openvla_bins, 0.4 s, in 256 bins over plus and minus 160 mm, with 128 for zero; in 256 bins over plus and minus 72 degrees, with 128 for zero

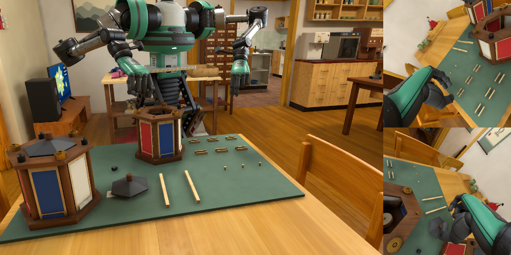R -171 -97 831, -4 96 28, 81 19 -55, 19, tips 17 23 106, 17 71 107, 7 44 74, -10 41 66, -22 39 60. L 184 -150 1065, 0 94 34, 19 -33 93, 20, tips 15 -29 125, 24 -64 126, 6 -64 125, -10 -40 66, -22 -39 60. Base. Camera 468, 0 -94 -34

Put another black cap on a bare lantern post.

73 161 159 110 125 141 51 128 128 128 128 128 128 128 128 128 128 128 128 128 128 128 128 128 128 128 128 128 55 128 128 128 128 128 128 128 128 128 128 128 128 128 128 128 128 128 128
